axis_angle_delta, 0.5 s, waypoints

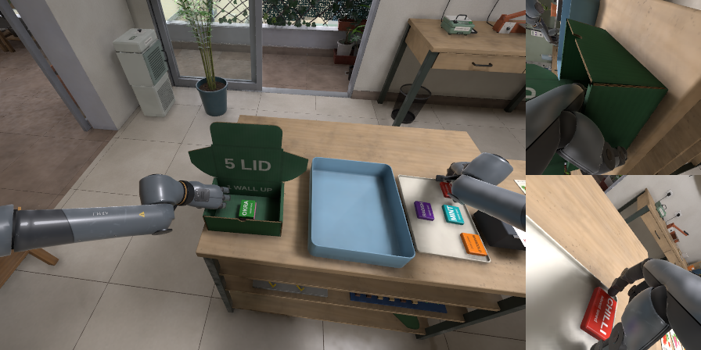R 619 -627 813, -7 -30 -95, 94 -34 4, 44, tips 17 5 124, 27 86 125, 6 44 74, -13 40 66. L 570 153 811, 59 4 -80, 3 100 8, 16, tips 16 -31 123, 25 -63 124, 6 -63 124, -14 -64 121. Base. Head 0 49. Camera 128 0 1436, 66 0 -75, 0 -100 0

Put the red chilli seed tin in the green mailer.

right position: -0.6 0.1 -0.4; gripper: 4.8; thumb: 0.0 -0.2 0.0; index: 0.0 0.4 0.0; middle: 0.0 0.0 0.0; ring: 0.0 0.0 0.1
left position: 0.0 0.0 0.0; gripper: 1.6; thumb: 0.0 0.0 0.0; index: 0.0 0.0 0.0; middle: 0.0 0.0 0.0; ring: 0.0 0.0 0.0
base: 0.0 0.0 0.0
